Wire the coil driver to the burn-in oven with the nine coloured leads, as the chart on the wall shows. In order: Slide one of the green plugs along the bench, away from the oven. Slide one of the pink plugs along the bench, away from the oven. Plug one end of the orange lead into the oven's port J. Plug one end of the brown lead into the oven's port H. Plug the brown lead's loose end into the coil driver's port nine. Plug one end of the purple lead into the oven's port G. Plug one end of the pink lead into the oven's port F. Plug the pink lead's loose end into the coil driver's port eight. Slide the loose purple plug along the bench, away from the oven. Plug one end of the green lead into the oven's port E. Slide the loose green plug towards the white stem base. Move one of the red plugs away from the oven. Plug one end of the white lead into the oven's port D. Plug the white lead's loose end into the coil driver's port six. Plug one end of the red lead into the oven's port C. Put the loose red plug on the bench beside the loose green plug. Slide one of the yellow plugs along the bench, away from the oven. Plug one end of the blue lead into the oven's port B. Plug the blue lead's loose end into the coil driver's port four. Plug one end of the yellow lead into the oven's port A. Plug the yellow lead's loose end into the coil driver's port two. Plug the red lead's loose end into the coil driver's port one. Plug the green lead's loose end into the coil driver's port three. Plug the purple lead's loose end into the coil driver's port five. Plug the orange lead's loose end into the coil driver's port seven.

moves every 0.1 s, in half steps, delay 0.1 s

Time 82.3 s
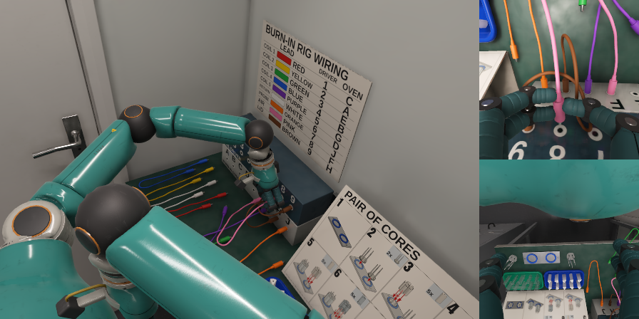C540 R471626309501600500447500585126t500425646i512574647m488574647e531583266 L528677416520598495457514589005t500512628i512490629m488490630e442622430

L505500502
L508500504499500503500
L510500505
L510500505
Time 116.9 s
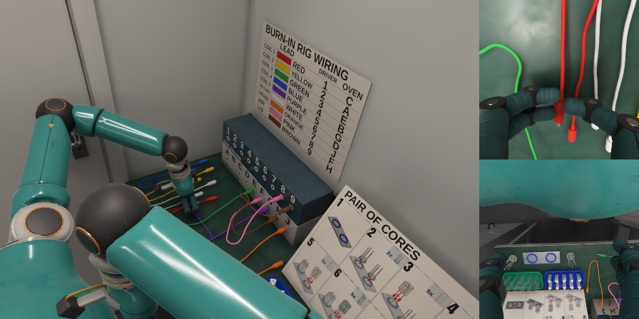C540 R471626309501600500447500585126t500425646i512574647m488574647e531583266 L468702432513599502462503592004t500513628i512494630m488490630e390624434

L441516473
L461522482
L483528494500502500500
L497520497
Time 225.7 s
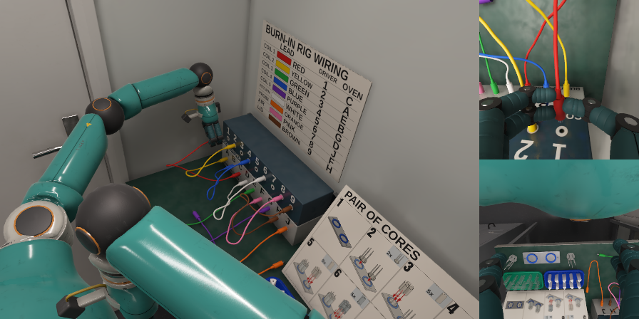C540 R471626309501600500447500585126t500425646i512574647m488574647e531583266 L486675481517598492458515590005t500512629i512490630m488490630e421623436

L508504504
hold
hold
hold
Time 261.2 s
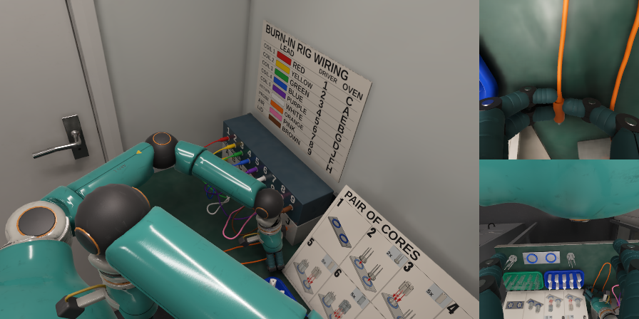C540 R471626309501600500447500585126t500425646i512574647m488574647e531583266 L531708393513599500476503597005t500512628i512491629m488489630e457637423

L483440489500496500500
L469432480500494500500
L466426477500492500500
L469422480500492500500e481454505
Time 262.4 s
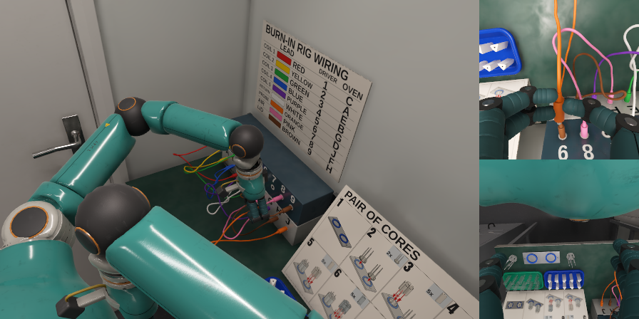C540 R471626309501600500447500585126t500425646i512574647m488574647e531583266 L515665401513599504462502592005t500512628i512491629m488489630e441616428

L496504587503492501500
L503520582503492501500
L516542566502492499500
L527556550502492499500e515522501
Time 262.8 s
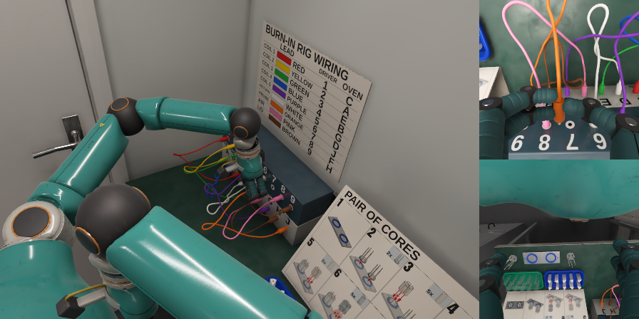C540 R471626309501600500447500585126t500425646i512574647m488574647e531583266 L515666417513599505458501591005t500512628i512491629m488489630e435619431

L534552534502492499500e528514494
L533536524e528516494
L520518514502498499500e519510495
hold
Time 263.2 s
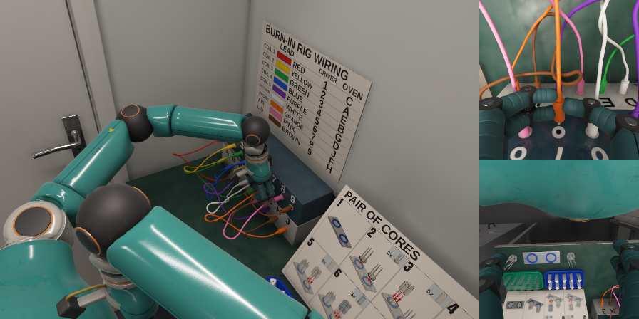C540 R471626309501600500447500585126t500425646i512574647m488574647e531583266 L522677426512599506453500588004t500512628i512491629m488489630e440623431

hold
hold
hold
hold
L503500501
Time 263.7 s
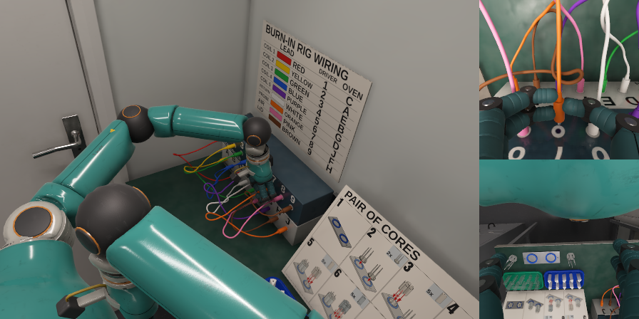C540 R471626309501600500447500585126t500425646i512574647m488574647e531583266 L522677426513599507453500588005t500512628i512491629m488489630e441623430

L507498502499500503500
L510496503498500505500
L512494504
L513498506499500503500
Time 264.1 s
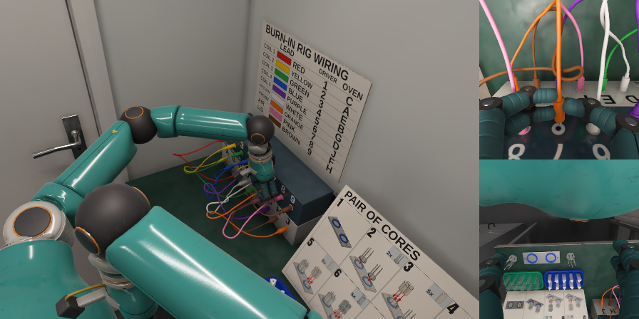C540 R471626309501600500447500585126t500425646i512574647m488574647e531583266 L524677427510599506453500588004t500512628i512491629m488490630e443623429

L512500504
L510500505
L511500507
L514500508
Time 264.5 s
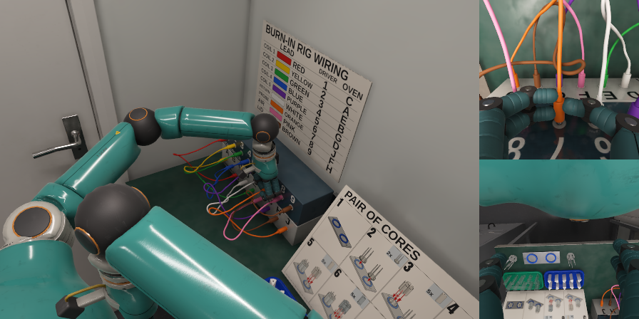C540 R471626309501600500447500585126t500425646i512574647m488574647e531583266 L525677428509599505453500588004t500512628i512491629m488490630e445623428

L516500509
L517500511
L519502512
L519502510
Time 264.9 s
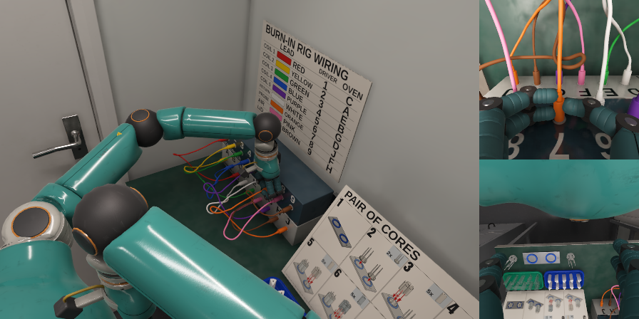C540 R470626309501600500447500585126t500425646i512574647m488574647e531583266 L527677429509599505453500588004t500512628i512491629m488490630e447624427

L516500509
hold
L511502507
L508502505
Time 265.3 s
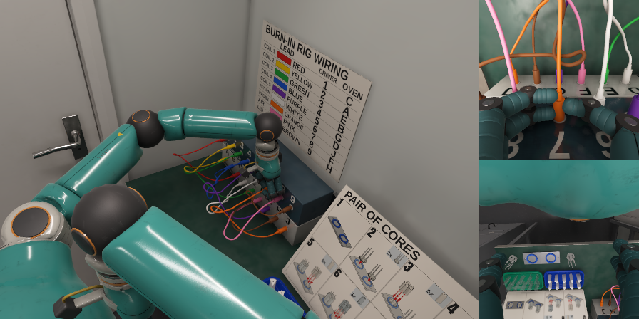C540 R470626308501600500447500585126t500425646i512574647m488574647e531583266 L527677429509599505453500588004t500512628i512491629m488490630e448624427

L505502502
L500502500
hold
L502502499
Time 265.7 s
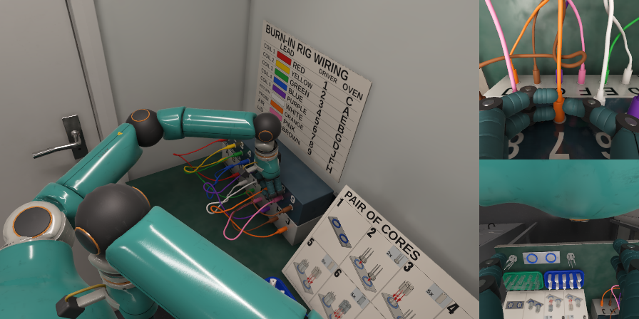C540 R471626309501600500447500585126t500425646i512574647m488574647e531583266 L527677429510599505453500588004t500512628i512491629m488490630e447624428

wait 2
Li500510495m500513493
Lt500492495i500505498m500507496
Lt500500499i500497501m500499499
Lt500505501i500494502m500495500
Li500494501m500495500
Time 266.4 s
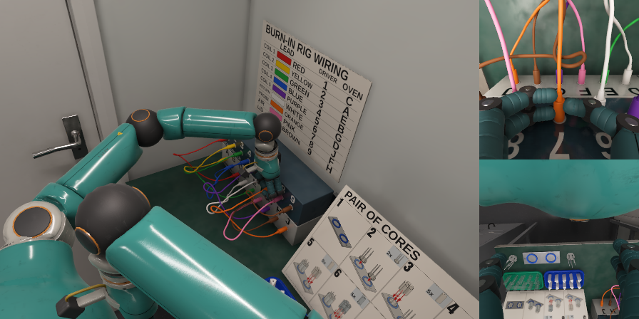C540 R471626309501600500447500585126t500425646i512574647m488574647e531583266 L527677429510599505453500588006t500513629i512489629m488489630e447624428

Lt500505501i500495501m500494501
Li500498500
Lm500493502
L500496500t500504502
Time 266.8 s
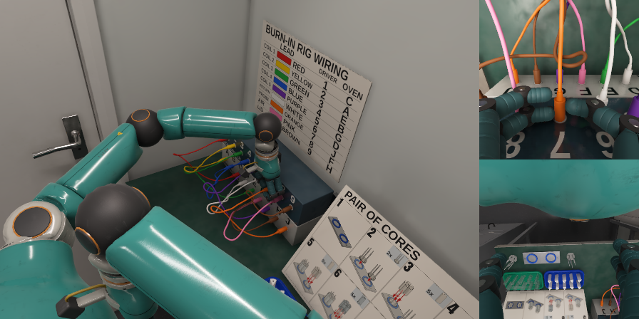C540 R471626309501600500447500585126t500425646i512574647m488574647e531583266 L527676429510599505453500588012t500515628i512484630m488488629e447624428

L497476499m500493502
L492454496m500494503
L485430495t500499500m500500501
L468426495t500498499m500503499e475460501
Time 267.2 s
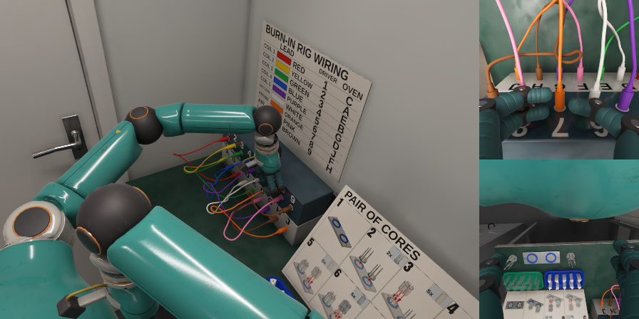C540 R471626309501600500447500585126t500425646i512574647m488574647e531583266 L526669428510599505453500588019t500519630i512484630m488481632e446622427

L442442498500498500500e450468514
L419462505m500502499e426484525
L407476507498498501500t500499500m500501500e412490527
L405480508500496500500
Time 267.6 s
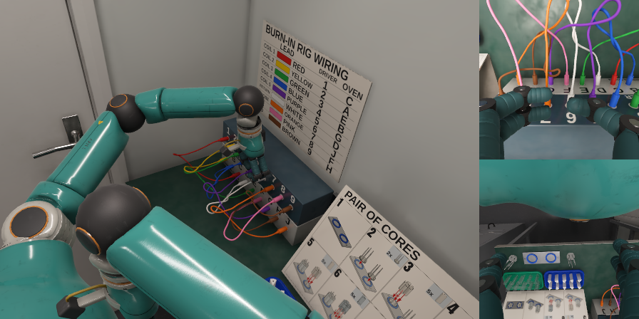C540 R471626309501600500447500585126t500425646i512574647m488574647e531583266 L512658428510599506452500588016t500517629i512484630m488484630e436616430

L407480507
L407480507498498501500
L405480508498498501500
L405480508
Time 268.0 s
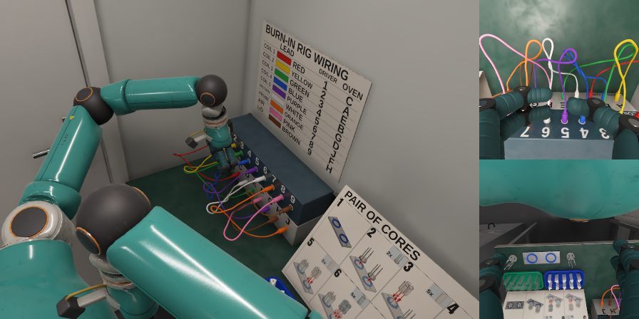C540 R471626309501600500447500585126t500425646i512574647m488574647e531583266 L491653430511599506450500587015t500516630i512484630m488484631e416614434

L407480507498498501500
L415482506500496500500
L429486505
L452490503
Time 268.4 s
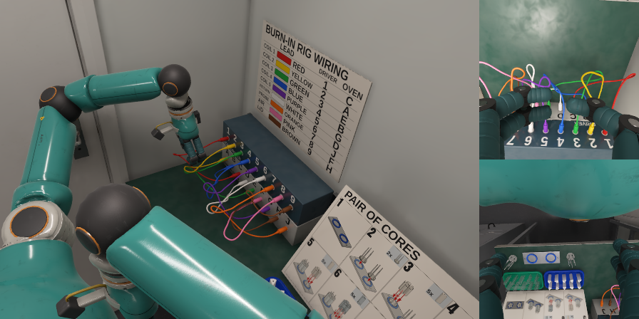C540 R471626309501600500447500585126t500425646i512574647m488574647e531583266 L472649432511599507448500585015t500516630i512484630m488484631e396614433

L479496501
L496500501
hold
hold
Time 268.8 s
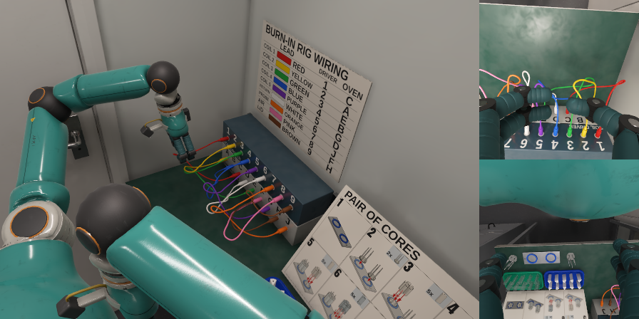C540 R471626309501600500447500585126t500425646i512574647m488574647e531583266 L467648432511599507448500585015t500516630i512484630m488484631e390614432

hold
hold
hold
hold
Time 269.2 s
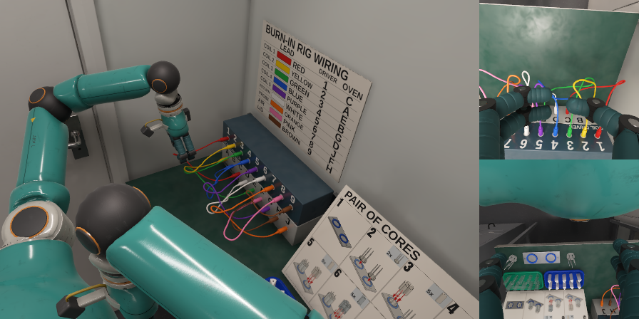C540 R471626309501600500447500585126t500425646i512574647m488574647e531583266 L467648432511599506448500585015t500516630i512484630m488484631e390614432

hold
hold
hold
hold
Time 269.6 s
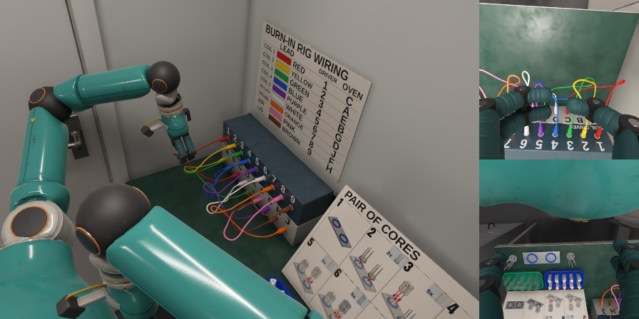C540 R471626309501600500447500585126t500425646i512574647m488574647e531583266 L467648432511599506448500585015t500516630i512484630m488484631e390614432

done
